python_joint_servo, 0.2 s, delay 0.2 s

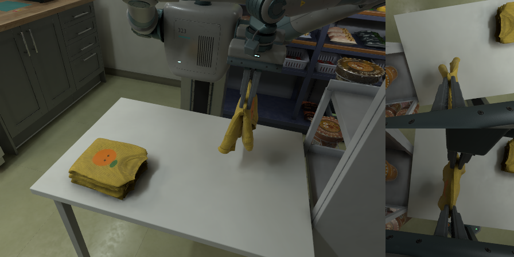R joints 120 -16 -83 89 -67 90 -73, 376 248 245, 9 0 -100, 0 -100 0, 8. L joints -40 138 55 111 128 -84 55, 499 249 245, -8 -1 -100, 1 -100 1, 8. Torso joints 599. Base. Camera 1128 258 612, -77 -19 -60, -28 96 5
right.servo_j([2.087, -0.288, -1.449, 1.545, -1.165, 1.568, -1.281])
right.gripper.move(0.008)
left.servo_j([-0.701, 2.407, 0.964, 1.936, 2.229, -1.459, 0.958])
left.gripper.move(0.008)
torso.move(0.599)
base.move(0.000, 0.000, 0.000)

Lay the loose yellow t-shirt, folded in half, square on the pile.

right.servo_j([2.098, -0.279, -1.437, 1.541, -1.153, 1.583, -1.288])
right.gripper.move(0.006)
left.servo_j([-0.693, 2.416, 0.976, 1.921, 2.245, -1.477, 0.958])
left.gripper.move(0.007)
